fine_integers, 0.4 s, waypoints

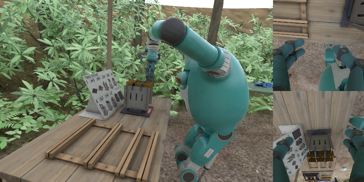R 383 -376 342, 4 20 -98, -99 17 0, 110, tips 0 -64 146, 12 64 147, -12 63 147. L 359 143 293, 0 8 -100, -17 -98 -8, 59, tips 0 39 145, 12 -38 147, -12 -38 147. Base. Camera 374 1049 448, 6 -96 -25, -99 -8 6
38340,-37603,34151,-19206,22716,1978,11013,0,-6406,14561,1152,6350,14696,-1151,6285,14687,35907,14334,29275,-30510,2552,152,5945,0,3877,14533,1151,-3783,14658,-1151,-3771,14690,0,0,0

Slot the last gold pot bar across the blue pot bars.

done
